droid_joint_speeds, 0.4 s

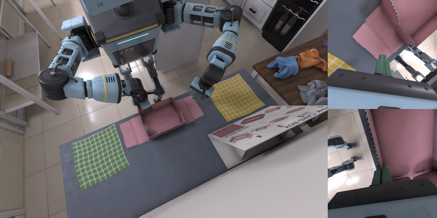R joints 133 24 -117 113 91 -58 -4, 448 -58 42, 6 13 -99, 100 0 7, 2. L joints 129 44 -106 96 111 -74 -7, 516 199 89, -13 -24 -96, -79 -56 24, 0. Torso joints 377. Base. Camera 870 -93 819, -44 13 -89, 39 92 -6

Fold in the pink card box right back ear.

[0.00, 0.04, 0.01, 0.02, 0.00, 0.02, -0.01, 1.00, -0.13, 0.21, 0.04, -0.11, 0.15, 0.09, 0.22, 1.00, 0.000, 0.000, 0.000, 0.000]
